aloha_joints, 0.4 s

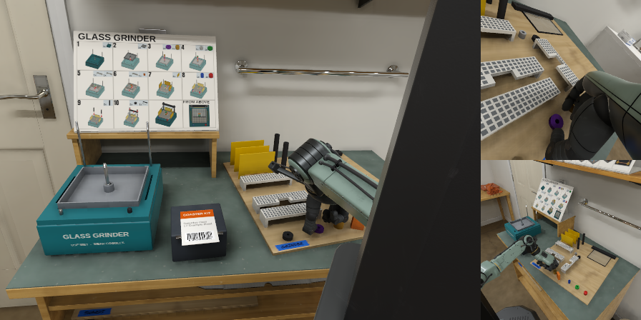R joints -53 -14 106 -36 -82 76, 373 198 22, 0 0 -100, 93 -37 0, 22, tips 22 27 129, 23 85 130, 8 52 90, -13 49 79. Torso joints 768. Base. Camera -291 122 509, 81 38 -44, 44 -90 5
[-0.919, -0.238, 1.843, -0.622, -1.434, 1.325, 0.19, 0.022, 0.027, 0.129, 0.023, 0.085, 0.130, 0.008, 0.052, 0.090, -0.013, 0.049, 0.079, 0.768, 0.000, 0.000, 0.000]

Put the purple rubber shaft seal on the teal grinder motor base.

[-0.919, -0.236, 1.803, -0.626, -1.401, 1.348, 0.19, 0.022, 0.028, 0.129, 0.023, 0.084, 0.130, 0.008, 0.053, 0.090, -0.014, 0.049, 0.079, 0.768, 0.000, 0.000, 0.000]
